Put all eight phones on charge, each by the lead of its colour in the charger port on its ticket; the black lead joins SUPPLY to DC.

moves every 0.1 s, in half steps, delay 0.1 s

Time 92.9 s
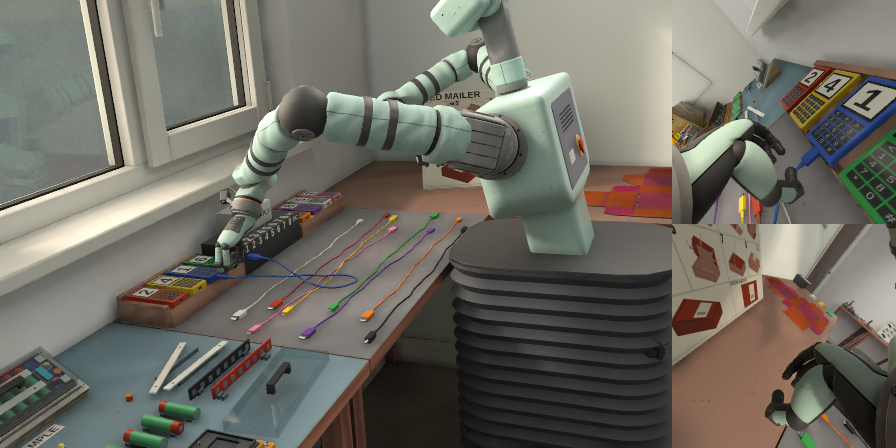C517 R555616734504598517597500475009t514524590i515555592m505537562e594545749 L437626593494600503538500592011t514478591i514444592m505463562e485544561

R456508470500504500500 L509492482501464502500
R456506470498504501500 L505500484501464502500
R458506470498504501500 L508502485501462502500
R458506470501504502500 L509500484501462502500
R458506470501504502500 L509500482501464502500
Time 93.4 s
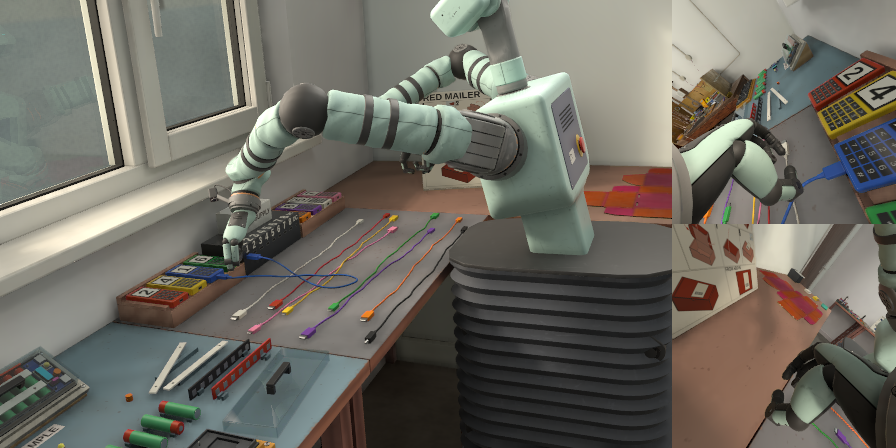C517 R544618726505599516596500471009t514524590i515555592m505537562e581548746 L439624589491600501506499600010t515476591i514445592m505463562e485544561

R456506470501504502500 L509500482499464503500
R456506470501504502500 L508500485499464503500
R459506472500504500500 L508500485499464503500
R459506472500504500500 L508500485499464503500
R458506470499504503500 L508500485499462504500
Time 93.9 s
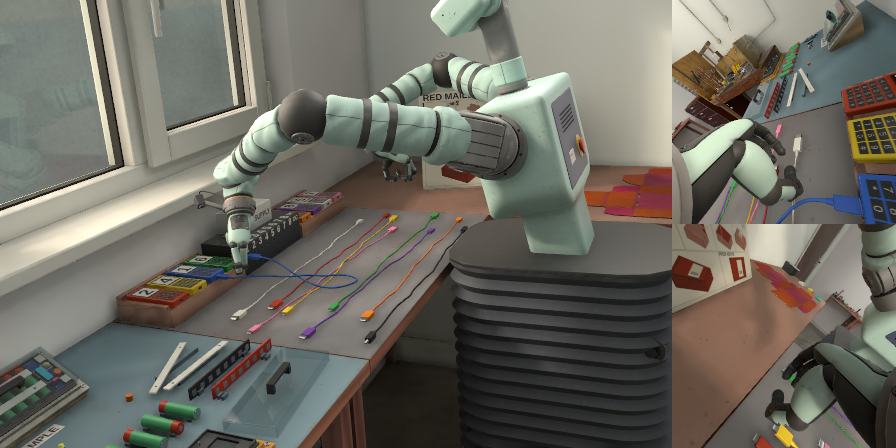C517 R531621718506598517595500467009t514524590i515555592m505537562e568552741 L441625584489599497471500596010t515476591i514445592m505463562e484546561

R456506470499504503500 L508500485499462504500
R456506470501504502500 L507500483499464503500
R458506470501504502500 L509500482498464501500
R459506472501504502500 L508500485499464503500
R459506472500504500500 L508500485499464503500
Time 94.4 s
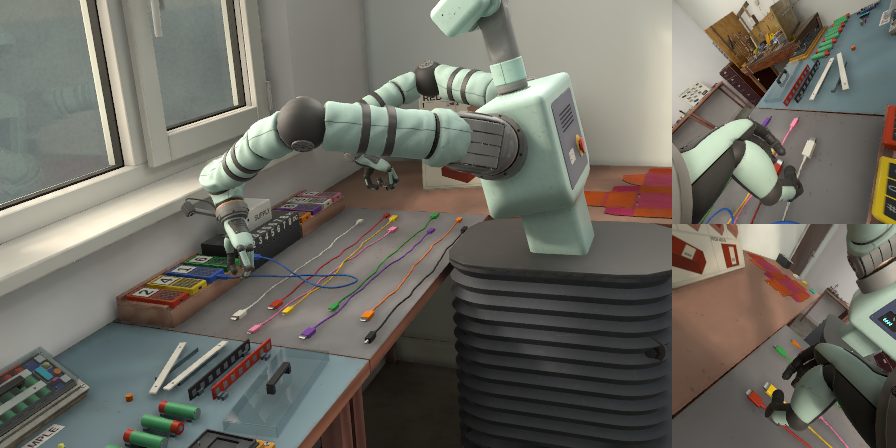C517 R518623710506598516593501464009t514524590i515555592m505537562e556556734 L442626580489599492439499579010t515476591i514445592m505463562e483549560

R459506472500504500500 L509500484499464503500
R459510472499504503500 L508502485499464503500
R459514472499504503500 L508506485498464501500
R461526473501504502500 L508520487498466501500
R467538477 L506534487498470501500
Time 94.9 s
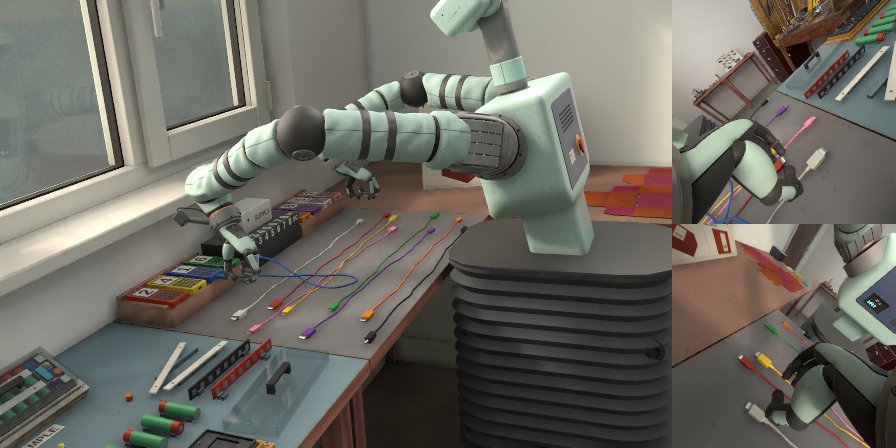C517 R506627702507599516592500460009t514524590i515555592m505537562e546560723 L444627575490599487415499553010t515476591i514445592m505463562e483553558

R481544487501502502500 L504540492498482501500
R497542497 L504540499
R504526501 L505524503
R504510501 L505508503
R504502501
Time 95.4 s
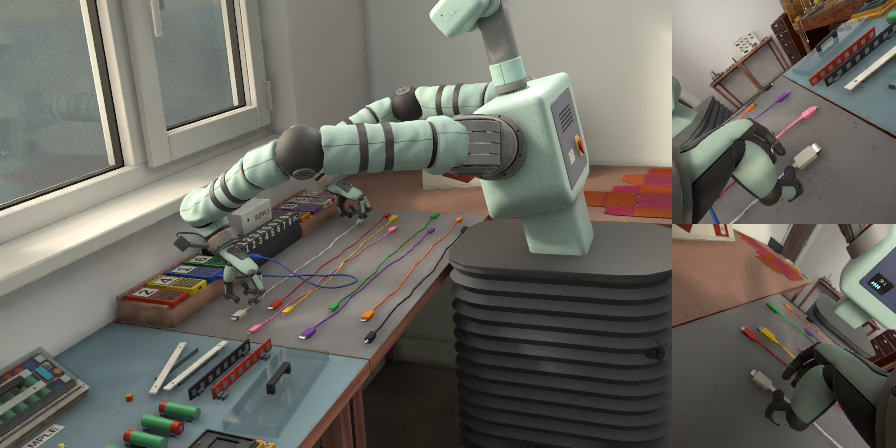C517 R501637699507598516591501458009t514524590i515555592m505537562e541568717 L444637574492598484409499541010t515476591i514445592m505463562e482561558

L504498499
hold
hold
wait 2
L504496501
R504496501 L505494503
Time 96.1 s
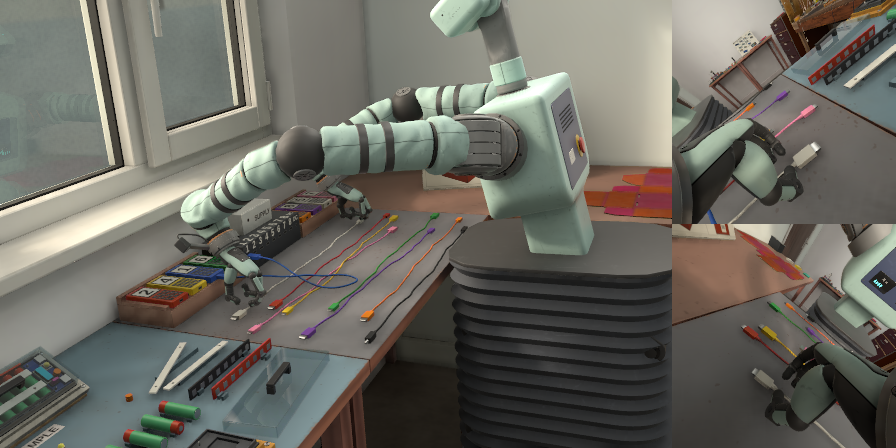C517 R501638699506599516591501458009t514524590i515555592m505537562e541569717 L444638574492598484409499541010t515476591i514445592m505463562e482561558

hold
L504496501
R504498501
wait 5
R506506498 L504504501
R508514497 L504514501501502502500
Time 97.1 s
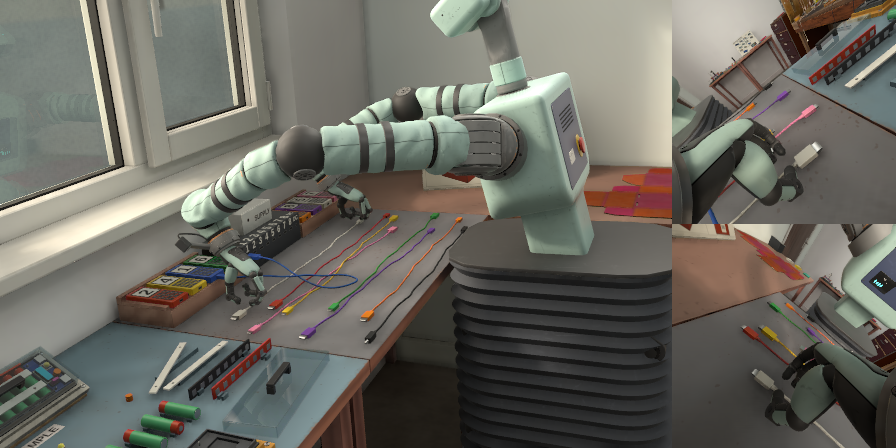C517 R501638699506599516591501458009t514524590i515555592m505537562e541569717 L445638574492598484409499541010t515476591i514445592m505463562e482561558

R506516498 L504514501
R504514499 L503510501
L503504501
hold
hold
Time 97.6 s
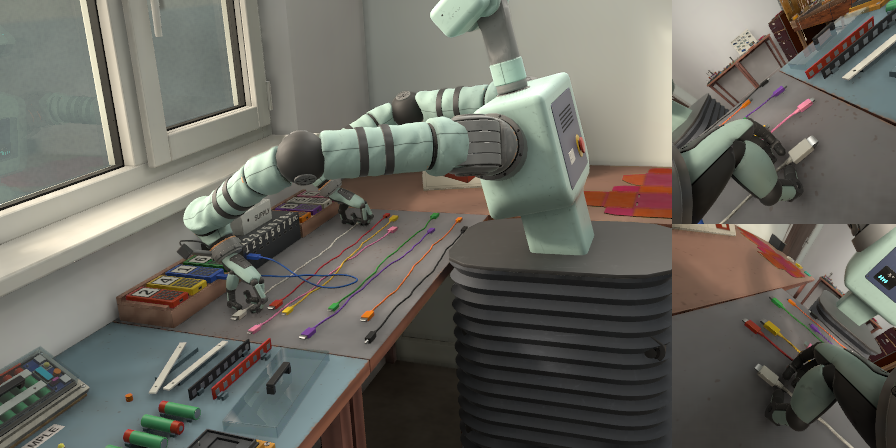C517 R501642699506598516591501458009t515524590i515555591m505537562e541571716 L445642574491598485409498542010t515476591i514445592m505463562e482563558

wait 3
R503502501 L504500499
R503504501 L504502499
R504504501 L503502501
Lt500498499i500503499
Rt500500501i499500501 Lt500494498i501506498m500500498
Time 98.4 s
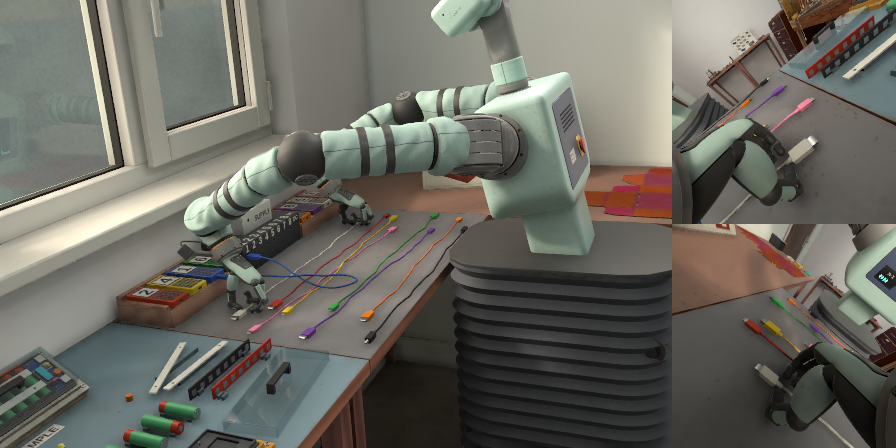C517 R502642699506599516591501458009t515524590i515555591m505537562e541571716 L445642574491598485409498541009t515476590i515445591m505463562e482564559

Lt501490496i502510496m500500497
hold
Lt500496499i500502499m500500497
Ri500500502 Lt499508504i498491504m500500502
Ri499500502 Lt499510504i498490504m500500502
